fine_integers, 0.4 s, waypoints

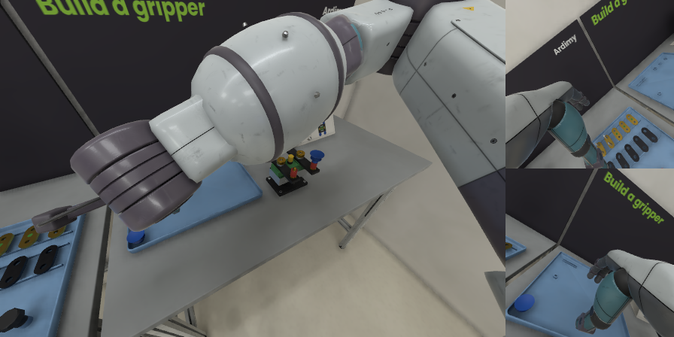R 548 99 144, 26 5 -96, 95 14 26, 84, tips 21 5 153, 33 110 155, 9 110 154. L 506 547 357, 0 0 -100, -100 0 0, 119, tips 21 14 152, 30 -130 154, 6 -130 154. Base. Head -15 42. Camera 237 -22 445, 72 -19 -67, -26 -97 0
54850,9889,14390,19289,22433,3119,8442,2135,541,15338,3348,11011,15470,902,11036,15441,50556,54710,35686,-22205,22198,46,11900,2137,1351,15194,2991,-12958,15360,575,-13010,15448,0,0,0,-2599,7281

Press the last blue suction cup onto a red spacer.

54287,18106,11703,21322,19796,3039,8466,2148,478,15300,3345,11032,15453,899,11069,15442,50549,54716,35687,-22214,22215,0,11900,2136,1351,15194,2991,-12957,15361,575,-13009,15449,4,13,1,-2578,7275
